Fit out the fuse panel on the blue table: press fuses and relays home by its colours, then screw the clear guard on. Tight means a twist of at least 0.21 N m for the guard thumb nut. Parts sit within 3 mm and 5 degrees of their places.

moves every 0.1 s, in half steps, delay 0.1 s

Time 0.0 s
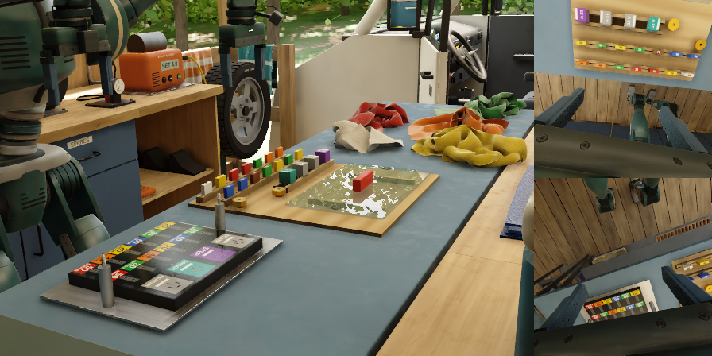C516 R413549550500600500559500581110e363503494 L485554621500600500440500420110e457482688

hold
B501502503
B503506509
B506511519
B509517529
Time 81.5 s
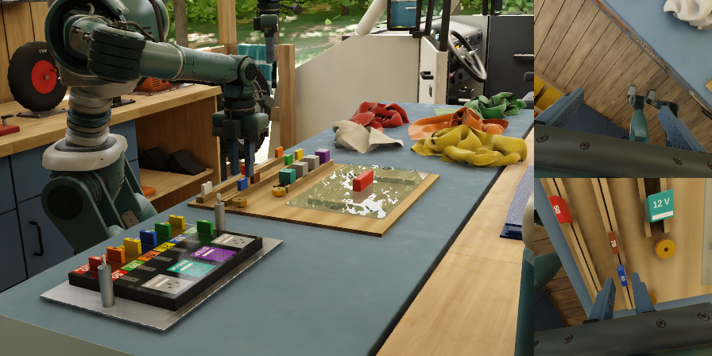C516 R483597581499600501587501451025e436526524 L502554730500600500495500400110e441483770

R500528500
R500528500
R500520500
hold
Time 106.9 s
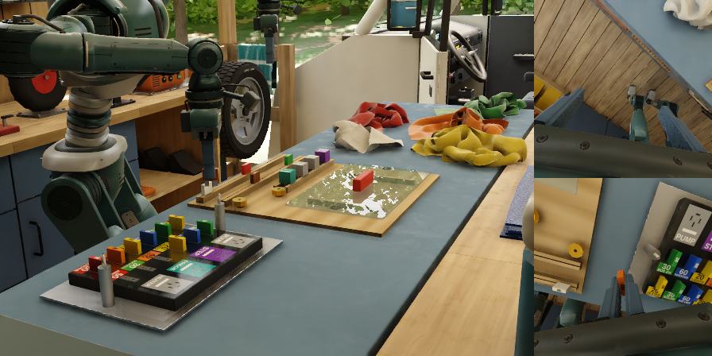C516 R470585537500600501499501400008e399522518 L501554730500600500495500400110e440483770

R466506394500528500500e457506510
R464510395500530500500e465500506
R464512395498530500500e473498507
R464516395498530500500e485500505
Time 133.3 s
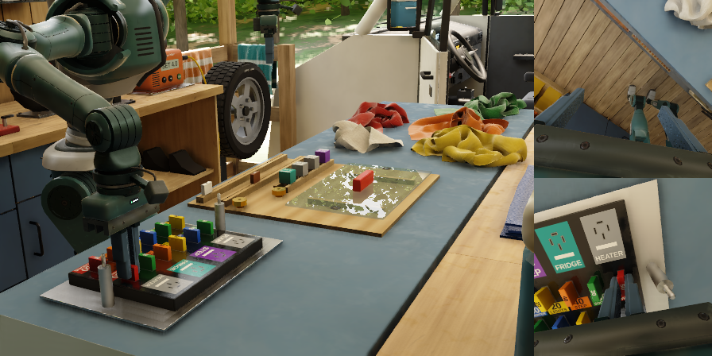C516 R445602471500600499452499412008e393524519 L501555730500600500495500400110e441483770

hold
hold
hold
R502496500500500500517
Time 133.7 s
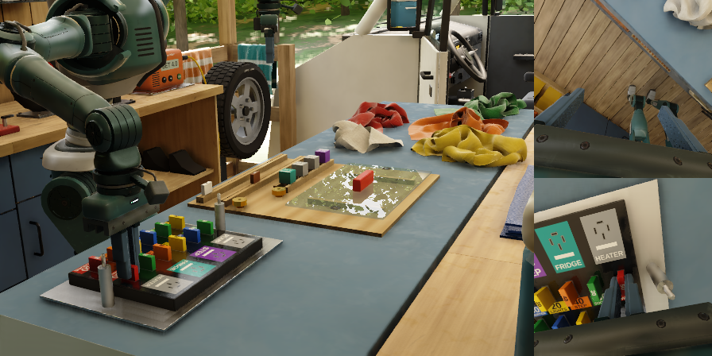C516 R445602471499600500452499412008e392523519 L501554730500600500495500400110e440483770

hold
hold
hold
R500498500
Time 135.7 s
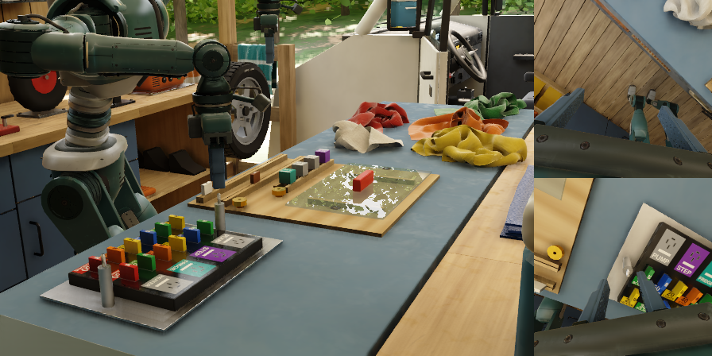C516 R476585530500600499520499402042e401522518 L501554730500600500495500400110e441483770

R555500598502468500500
R555500598502468500503e584496505
R555502598502468500500e588492512 Le502496498
R555504598500468498500e591494520
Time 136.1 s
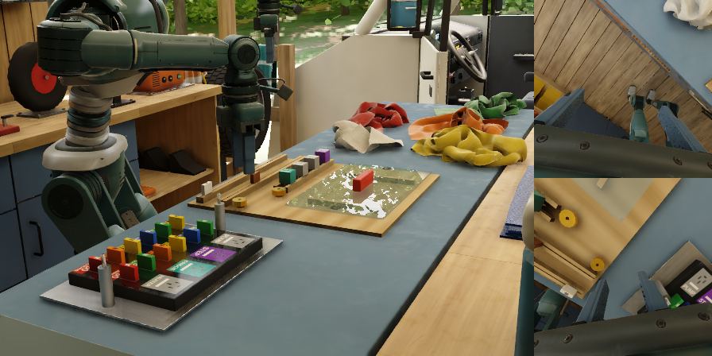C516 R487585551500600500542500409045e417522518 L502554730500600500495500400110e441482770

R555506598500468498500e594496527
R555506600502466500500e596496533
R555506600502468500500e595500540
R553510598500468500500e592500548
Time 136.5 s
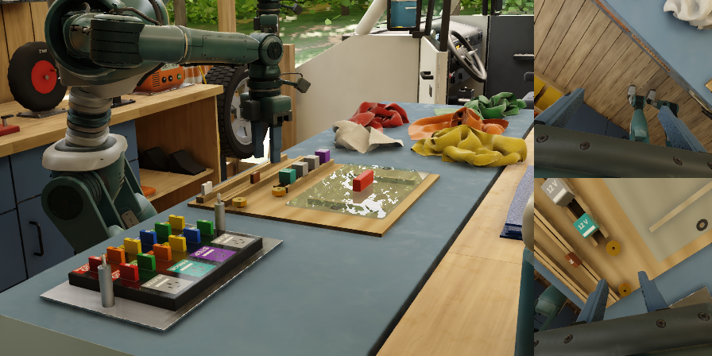C516 R498586572500600500563500422045e437520524 L501554730500600500495500400110e440482770

R553514598500468500500
R552516596502468500500
R552522594502468498500
R546526585502470498500
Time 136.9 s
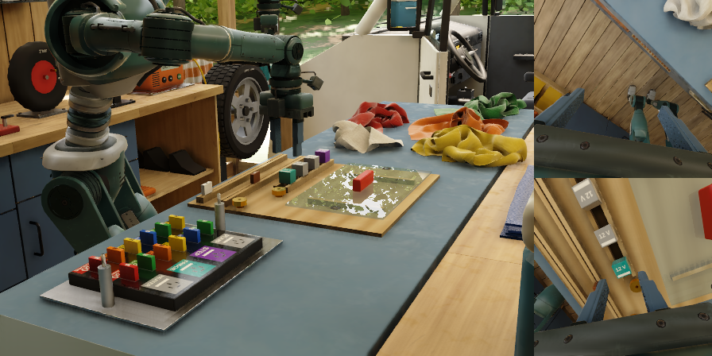C516 R509589592500600501579501439045e456521536 L502554730500600500495500400110e441482770

R534532563500476500500
R521532539500484500500
R509522517500492498500
hold
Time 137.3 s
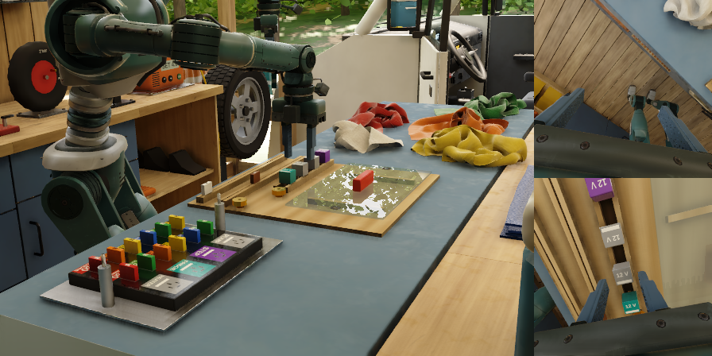C516 R515596604500600500588501452045e467525547 L502554730500600500495500400110e441482770

hold
R500510498
R500524498
R500534498
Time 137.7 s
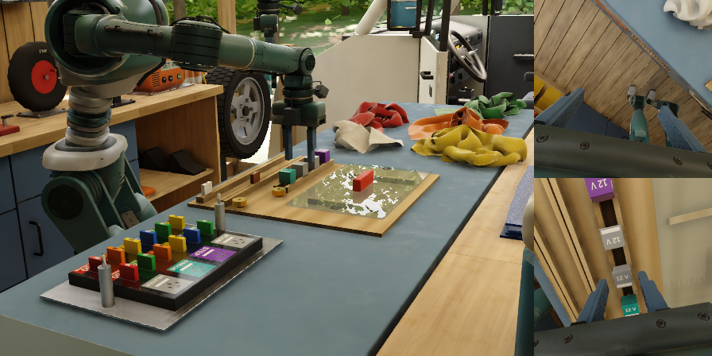C516 R515597604501600500588500452045e467526547 L501554730500600500495500400110e441482770

R500534500
R500522500
R500510500
hold
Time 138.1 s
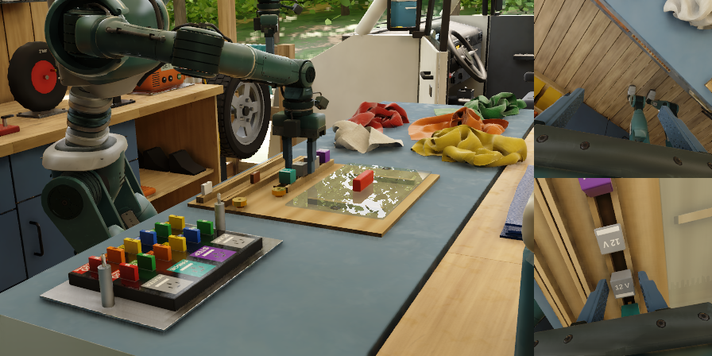C516 R515603604500600500588500452045e468528548 L502554730500600500495500400110e441482770

hold
R500500500500500500460
R500500500500500500460
R500500500500500500460
R500500500500500500466
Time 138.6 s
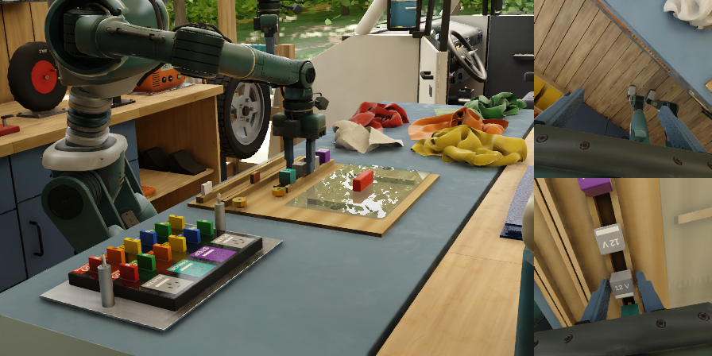C516 R515603604501600501588500452034e468529548 L501554730500600500495500400110e441482770

hold
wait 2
R500498500
R500494500
R500478498500504500500
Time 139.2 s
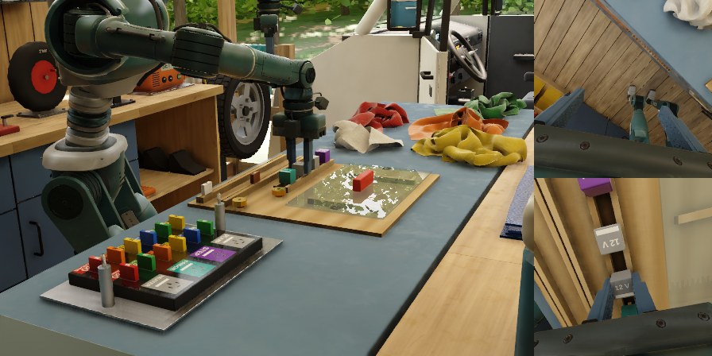C516 R515603604500600500588500452027e468529548 L501554730500600500495500400110e441482770

R499460492500510500500
R491448471500520500500e478470471
R482446448500528500500e466468459
R477452429500534500500
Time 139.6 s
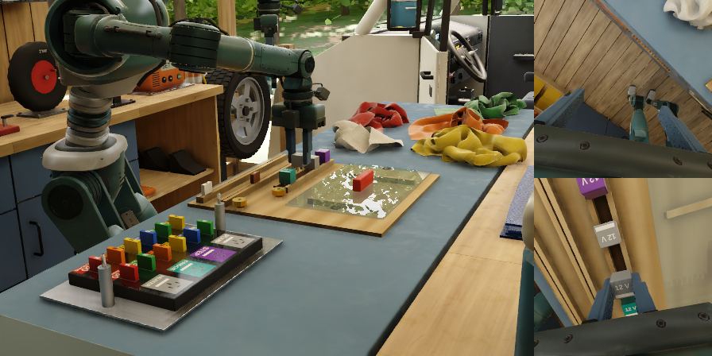C516 R514596602501600500584499446027e466525545 L502555730500600500495500400110e440482770

R473462420500538500500
R470472414500538502500
R472478412500538502500
R472482412500536500500
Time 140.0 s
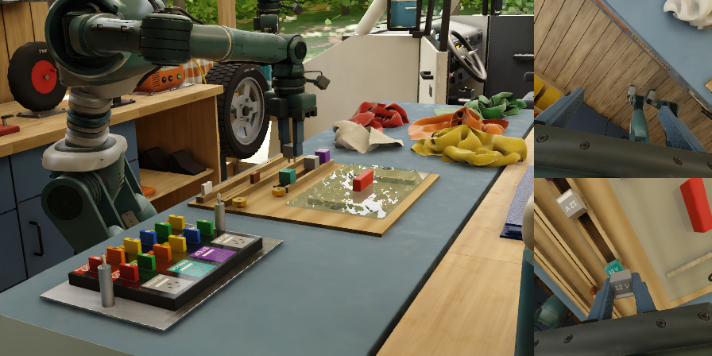C516 R509588585501600500567500426027e454521534 L502554730500600500495500400110e440482770

R469486410500536500500
R469488410498538502500
R471492410498538502500
R471494410500536500500
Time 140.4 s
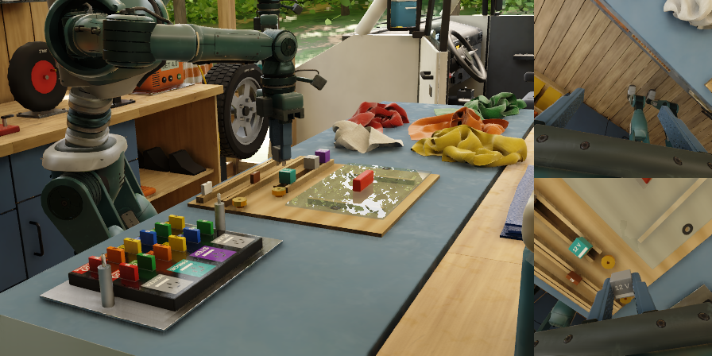C516 R503584567500600500545500411027e440521525 L501554730500600500495500400110e440482770

R469496408500536500500
R469498410500538500500
R471502410498538500500
R471504410498538500500
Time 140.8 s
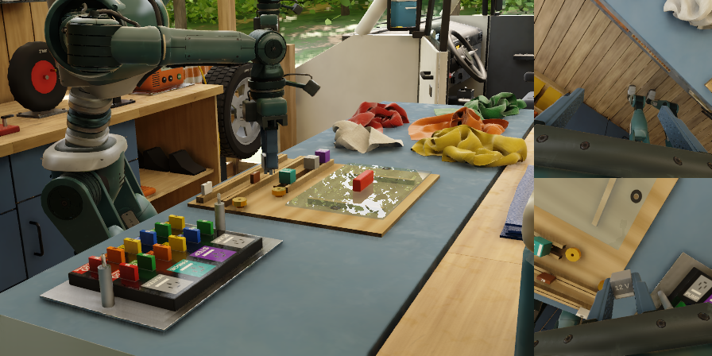C516 R498583547500600500519500402027e427521520 L501554730500600500495500400110e440482770

R471506410500536500500
R469508410500536500500
R470512412500538500500
R472518412498538500500
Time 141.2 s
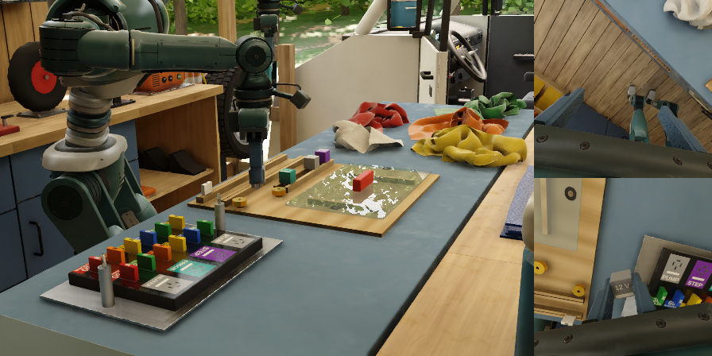C516 R492585528500600500492500400027e417522518 L501554730500600500495500400110e440482770

R472524414498536500500
R473532420500536500500
R477540431500534500500
R485542454498526500500
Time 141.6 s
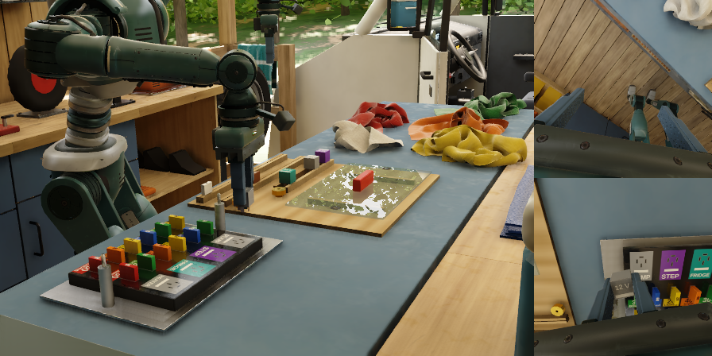C516 R486590510500600500466500406027e412523518 L501554730500600500495500400110e440482770

R493538475498518500500
R499522492500510500500
hold
hold
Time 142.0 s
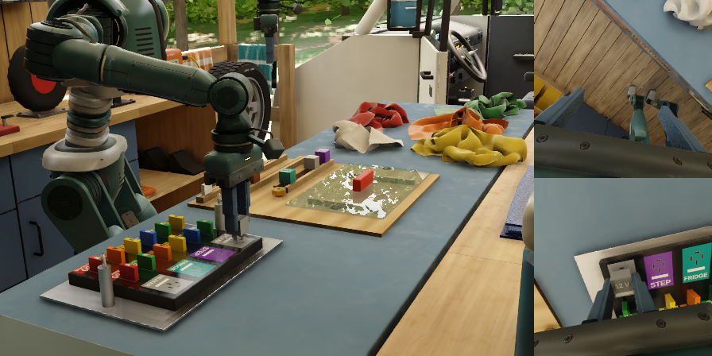C516 R484597503500600499452499412027e412523518 L502554730500600500495500400110e440482770

hold
R500500500
hold
R500502498
R502506498
R502512500
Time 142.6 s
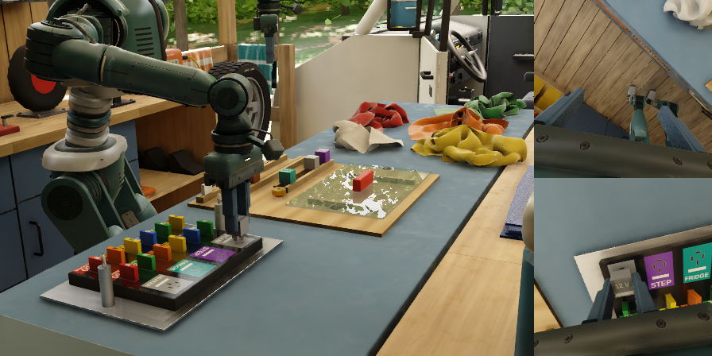C516 R484597503500600499452499412027e412523518 L501554730500600500495500400110e440482770

R500518502
R500522500
R500528500
R498536500
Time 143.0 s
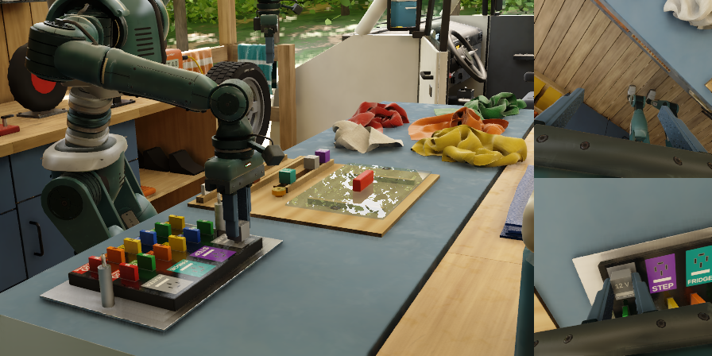C516 R484599503500600499452499412027e413524518 L501554730500600500495500400110e440482770

R498542500
R498538500500500502500
hold
hold
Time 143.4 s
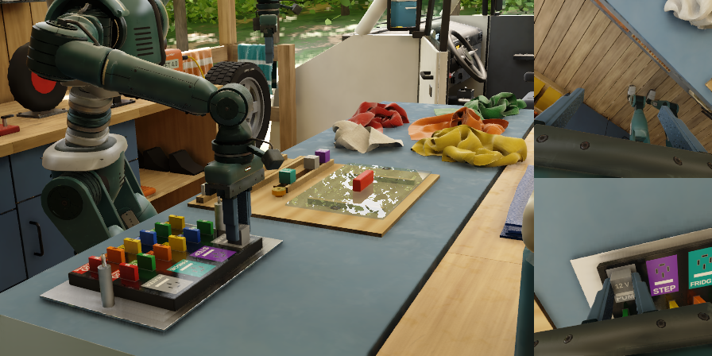C516 R484601503500600499452499412027e414524518 L501555731500600500495500400110e441482770

R498516500
R498500500
R498496500
hold
hold
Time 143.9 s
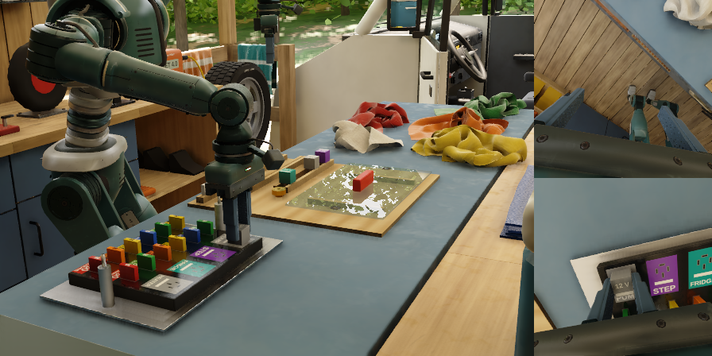C516 R484601503500600499452499412027e413524518 L502554730500600500495500400110e440483770

hold
R500496502500500500517
hold
hold
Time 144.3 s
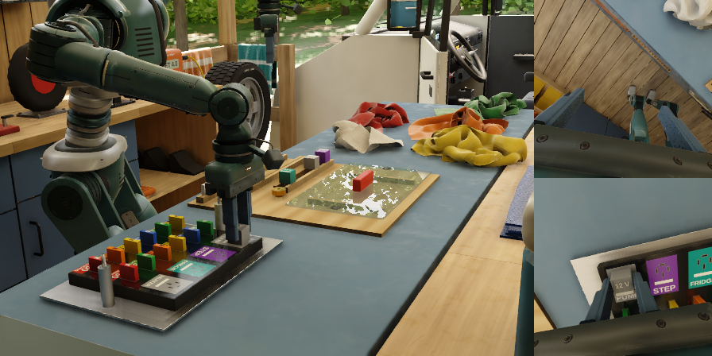C516 R484601503500600499452499412035e413524518 L502554730500600500495500400110e440482770

hold
R500498498
R500480500
R501462504
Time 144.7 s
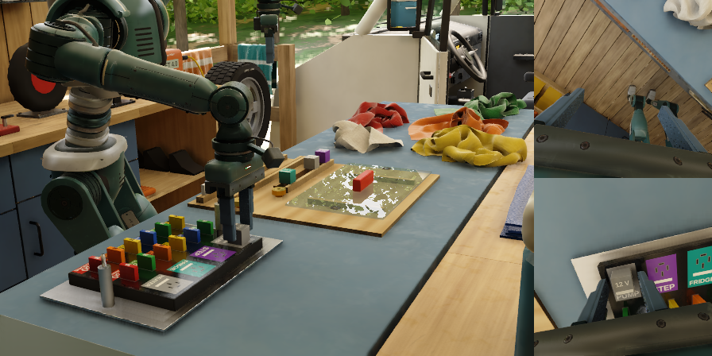C516 R484600503500600499452499412044e413524518 L502554730500600500495500400110e440482770

R508450523
R517450546
R527458572
R535470591
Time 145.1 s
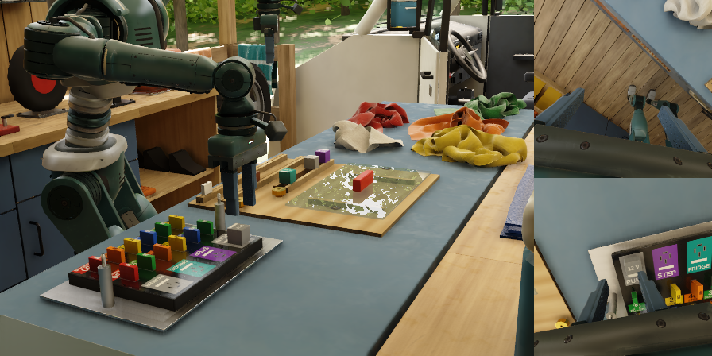C516 R487590510500600499452499412044e412523518 L501554730500600500495500400110e440482770

R539478601
R539484603
R541488604
R539492605
